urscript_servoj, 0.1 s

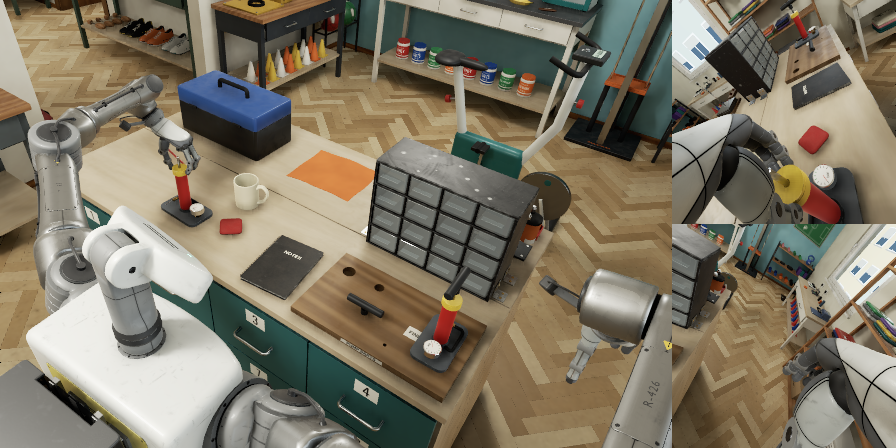R joints 51 125 -42 95 -72 65 -161, 463 -578 363, 0 0 -100, 93 -36 0, 104, tips 9 -10 133, 25 112 135, 7 113 135, -11 113 131. L joints 82 81 -83 56 140 -81 -78, 636 575 166, 0 0 -100, -39 92 0, 41, tips 14 -22 134, 26 -79 135, 7 -78 135, -11 -47 60. Torso joints 707. Base. Camera -200 -466 1026, 67 39 -64, 54 -84 6
servoj([0.8818, 2.1821, -0.7255, 1.6558, -1.2519, 1.1423, -2.8140]) # right
rq_move(0) # right
set_thumb([0.009, -0.010, 0.133]) # right
set_index([0.025, 0.112, 0.135]) # right
set_middle([0.007, 0.113, 0.135]) # right
set_ring([-0.011, 0.113, 0.131]) # right
servoj([1.4322, 1.4066, -1.4525, 0.9821, 2.4498, -1.4101, -1.3592]) # left
rq_move(155) # left
set_thumb([0.014, -0.022, 0.134]) # left
set_index([0.026, -0.079, 0.135]) # left
set_middle([0.007, -0.078, 0.135]) # left
set_ring([-0.011, -0.047, 0.060]) # left
set_torso([0.707])
set_base([0.000, 0.000, 0.0000])

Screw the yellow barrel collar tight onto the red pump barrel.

servoj([1.4315, 1.4059, -1.4528, 0.9830, 2.4514, -1.4104, -1.3575]) # left
rq_move(147) # left
set_thumb([0.014, -0.020, 0.134]) # left
set_index([0.026, -0.083, 0.135]) # left
set_middle([0.007, -0.082, 0.135]) # left
set_base([0.000, 0.000, 0.0003])
